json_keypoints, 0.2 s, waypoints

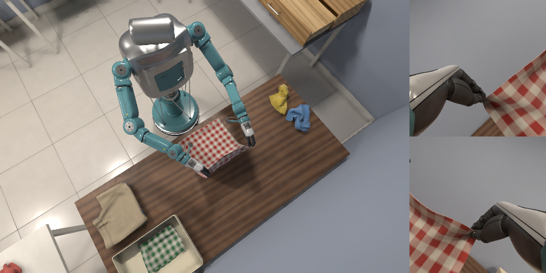R 771 -147 237, 66 28 -70, 69 15 71, 0, tips 15 41 125, 23 48 125, 6 49 126. L 770 152 236, 69 -14 -71, -69 15 -70, 0, tips 11 -43 124, 20 -45 124, 4 -49 126. Base. Camera 894 -254 1487, -24 16 -96, 56 83 0
{"right": {"points": [692.2, -180.3, 321.3, 764.0, -148.1, 230.2, 777.8, -145.1, 244.3], "thumb": [14.7, 41.5, 124.6], "index": [22.5, 47.6, 124.8], "middle": [6.4, 48.5, 126.3]}, "left": {"points": [687.2, 169.0, 321.5, 762.9, 153.2, 229.2, 776.8, 150.2, 243.3], "thumb": [10.8, -42.9, 124.1], "index": [20.4, -44.6, 123.6], "middle": [3.5, -49.0, 126.0]}, "base": [0.0, 0.0, 0.000]}

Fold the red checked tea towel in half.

{"right": {"points": [692.0, -180.4, 321.4, 763.8, -148.3, 230.2, 777.6, -145.2, 244.4], "thumb": [18.3, 68.5, 112.4], "index": [18.3, 30.4, 116.7], "middle": [4.8, 37.7, 120.4]}, "left": {"points": [687.1, 169.0, 321.6, 762.8, 153.3, 229.3, 776.7, 150.3, 243.3], "thumb": [17.9, -69.6, 111.9], "index": [19.0, -30.3, 116.9], "middle": [4.5, -39.6, 120.5]}, "base": [0.1, 0.0, 0.000]}
